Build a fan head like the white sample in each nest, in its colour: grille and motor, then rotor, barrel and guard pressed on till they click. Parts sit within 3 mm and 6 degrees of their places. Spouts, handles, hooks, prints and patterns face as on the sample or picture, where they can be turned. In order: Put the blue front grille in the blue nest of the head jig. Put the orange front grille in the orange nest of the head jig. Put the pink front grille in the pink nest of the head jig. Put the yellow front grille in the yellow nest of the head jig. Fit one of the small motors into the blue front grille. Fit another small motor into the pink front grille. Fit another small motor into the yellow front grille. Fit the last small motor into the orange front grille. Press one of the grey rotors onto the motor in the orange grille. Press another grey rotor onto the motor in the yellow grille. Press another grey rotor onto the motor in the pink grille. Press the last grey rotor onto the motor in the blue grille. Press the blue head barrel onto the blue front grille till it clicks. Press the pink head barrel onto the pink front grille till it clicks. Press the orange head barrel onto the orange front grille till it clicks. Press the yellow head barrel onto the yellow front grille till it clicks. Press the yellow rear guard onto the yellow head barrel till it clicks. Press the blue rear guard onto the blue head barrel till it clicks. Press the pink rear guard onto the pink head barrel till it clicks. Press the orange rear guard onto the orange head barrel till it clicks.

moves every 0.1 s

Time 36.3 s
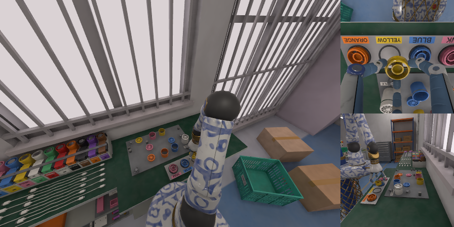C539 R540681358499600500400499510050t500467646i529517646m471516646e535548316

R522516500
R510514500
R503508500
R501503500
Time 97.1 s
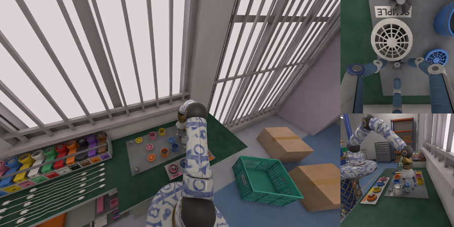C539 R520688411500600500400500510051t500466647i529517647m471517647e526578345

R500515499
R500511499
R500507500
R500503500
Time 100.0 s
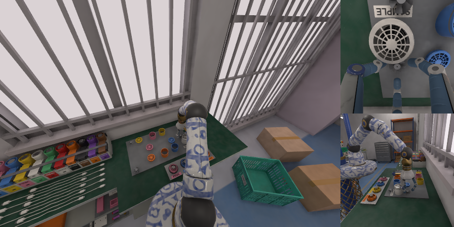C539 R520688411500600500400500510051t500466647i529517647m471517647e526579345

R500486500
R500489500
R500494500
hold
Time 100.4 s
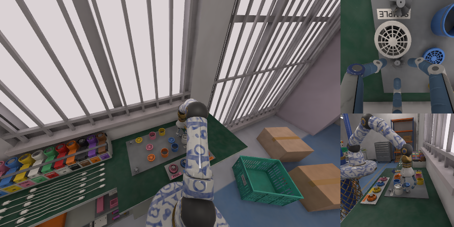C539 R520684411500600500400500510051t500466647i529517647m471517647e526576344

hold
hold
R500507500
R500514500
R500516500
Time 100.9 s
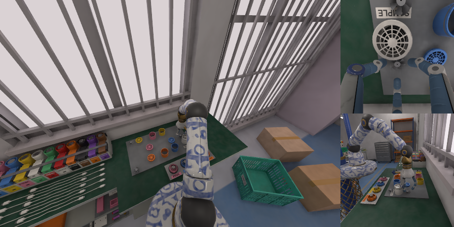C539 R520687411500600500400500510051t500466647i529517647m471517647e526578345

R500515500
R500511500
R500507500
R500503500
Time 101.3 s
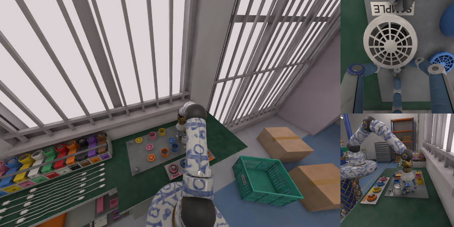C539 R520692411500600500400500510051t500466647i529517647m471517647e526581346

hold
hold
hold
Rt500505500i495497500m504497500
hold
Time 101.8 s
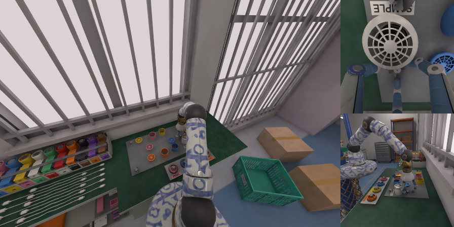C539 R520693411500600500400500510047t500469647i527516647m472516647e526581346

Rt500505500m504498500
Rt500505500i495497500m504498500
Rt500505500i495497500m504498500
Rt500505500i495497500m504498500
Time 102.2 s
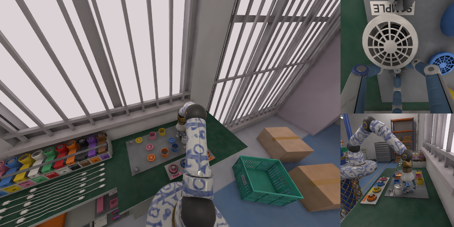C539 R520693411500600500400500510037t500474647i523513647m476514647e526581346

Rt500502499i497498498m503498499
Rt500507497i491495495m509495496
Rt500511495i485491492m515491493
Rt500513494i483490492m517491492
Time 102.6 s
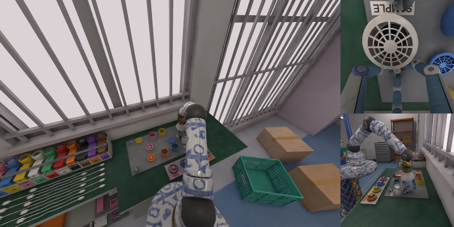C539 R520693411500600500400500510034t500475646i521513646m477513646e526581346

R500496500t500513495
R500490500t500512495
R500479499i485490493
R500467499
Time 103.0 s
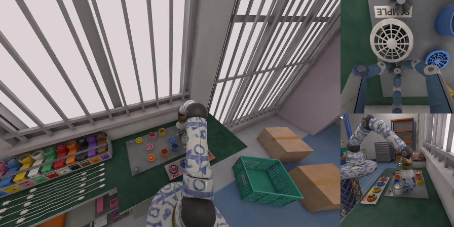C539 R520686410500600500400500510034t500475646i521512646m477513646e526578345

R502458498
R506452494
R516459485
R528475473
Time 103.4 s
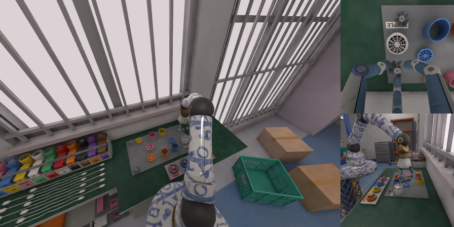C539 R525669406500600501400500510034t500475646i521512646m477513646e528567337

R536491465e513475476
R539501461
R540505461
R540507461
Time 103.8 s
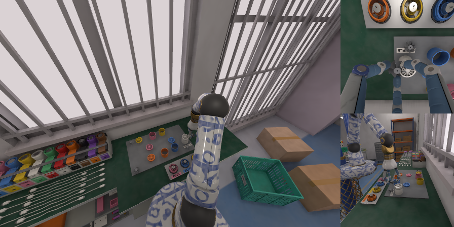C539 R542669389500600501400499510034t500475646i521512646m477513646e535557327

R539507461
R539507462
R538507464
R534506467
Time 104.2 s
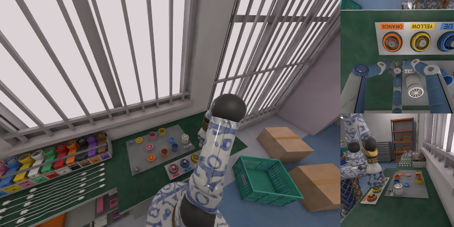C539 R558672373499600501400499510034t500475646i521512646m477513646e542553319

R526506474
R516508483
R508508492
R503504497
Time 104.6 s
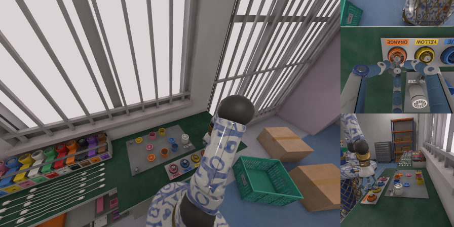C539 R565675367500600500400500510034t500475646i521512646m477513646e547552316

hold
hold
hold
R500507500
R500514499
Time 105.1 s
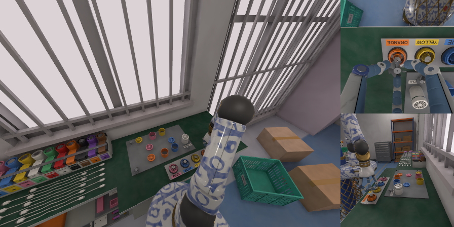C539 R565676367500600500400500510034t500475646i521512646m477513646e547553317

R500517500
R500515500
R500511500
R500508499
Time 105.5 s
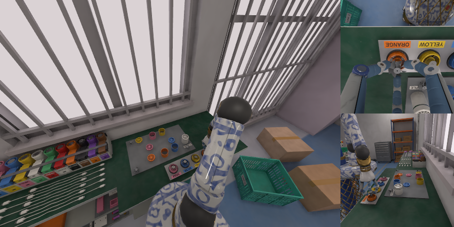C539 R565683367500600500400500510034t500475646i521512646m477513646e549556320

R500506500
R500505500
R500503500
hold
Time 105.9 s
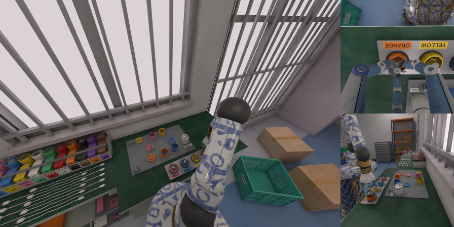C539 R565685367500600500400500510034t500475646i521512646m477513646e549557321

hold
R500502500t500523489i472484483m529484483
R500504500t500536477i458476464m542476464
R500507500t500541470i453473453m547473453
R500509499t500541470
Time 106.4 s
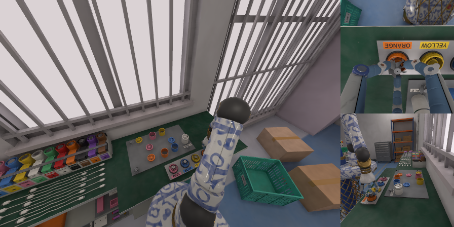C539 R565685367500600500400500510032t500477645i521512645m478513645e549558322

R500511499t500540471m546473455
R500513500i453472453
R500514500
R499514500
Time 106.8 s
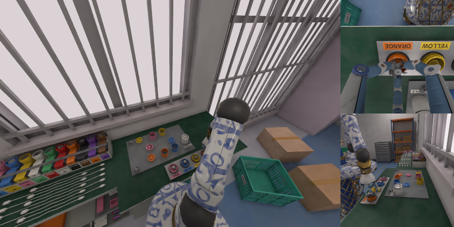C539 R565686368500600501400500510032t500478644i521513645m479514644e550558323

R499514500
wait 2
R499507500t500522489i471483482m528483483
R499501500t500500501i499500501m501500501
R500500500t500499500i500500501m500500501
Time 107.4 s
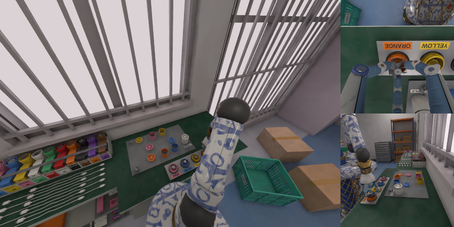C539 R565686367500600500400500510033t500477644i521513645m478514645e549558322

Rt500499500i501500500m500501500
R500501500t500499499i501500499m500500499
R500499500t500499499i501501499m499501499
R500494500t500497499i502501499m498501499
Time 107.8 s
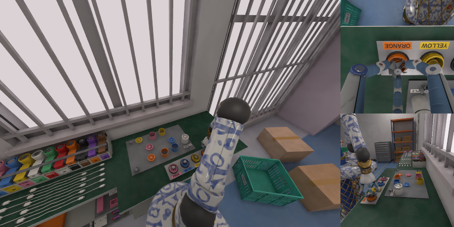C539 R565686367500600500400500510038t500474644i524515645m476515645e549558321

R499489500500499500500i502501500m498501500
R494484502500495500500t500499500i501501500m499501500
R488482505500491500500t500497502i503501501m498500501
R478486510500486500500t500496502i503501501m498500501
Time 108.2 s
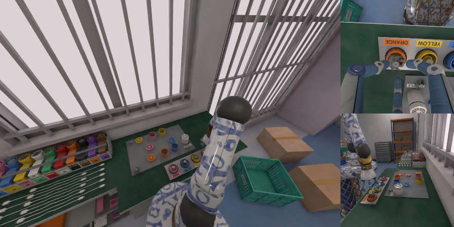C539 R562679368500600500400500503042t500472644i525516645m474516645e547554319

R469494513500483500500t500496502i503501501m497500501
R465501515500481500500t500497501i502501501
R465506515500481500500t500498501
R465507516500482500500
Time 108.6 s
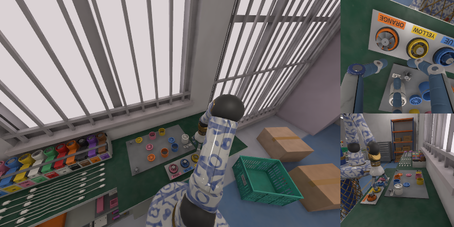C539 R548679374500600500403500476049t500468646i528517647m472516646e542555322

R465508515500482500500i501500500
R468507513500482500500
R473507511500482501500
R482508508500487501500
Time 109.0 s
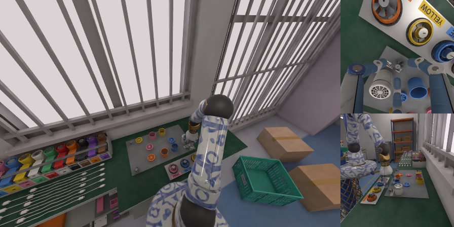C539 R535682379500600499413500451050t500467647i529517647m472516646e539558327

R490508505501492500500
R496505502
R499502500
hold
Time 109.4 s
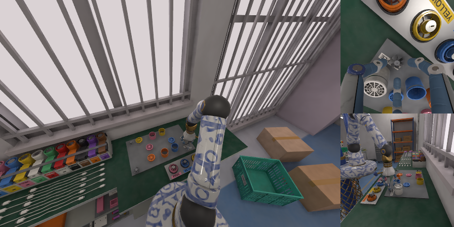C539 R532684381500600500416500445050t500467647i529517647m472516646e538560329

R500500499
R500501500
R500507501
R500513502
R500516501
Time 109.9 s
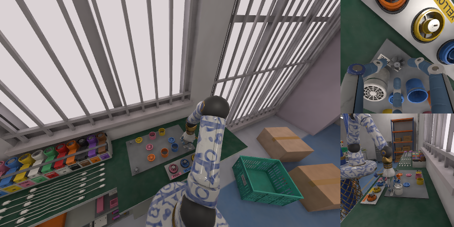C539 R532687381500600500416500445050t500467647i529517647m472516646e538562331

R500514500
R500511500
R500507500
hold
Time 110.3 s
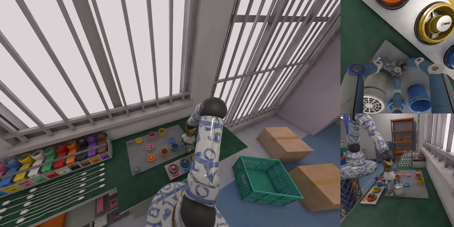C539 R532692381500600500416500445050t500467647i529517647m472516646e538565333

R500501500
R500500500
hold
Rt500503500i498499500m501499501
Rt500505500i496497500m503498501
R500500500t500505500
